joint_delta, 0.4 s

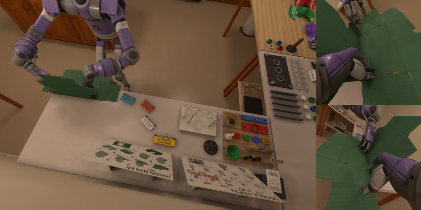R joints 54 46 -22 96 91 -68 -52, 512 -191 866, 11 24 -96, 36 90 26, 66, tips 15 6 125, 21 87 125, 4 88 126, -12 88 122. L joints 84 34 -61 96 66 -76 -21, 519 87 847, 0 25 -97, -33 91 24, 19, tips 14 -40 123, 21 -52 121, 5 -95 124, -13 -72 122. Torso joints 407. Base. Camera 987 593 1826, -42 -2 -91, -16 99 5

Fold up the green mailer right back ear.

R535463558304593494352499t500500500i500500500m500500500r500499500 L499491486479493488498485t504484494i499511494m499499503 B500500500
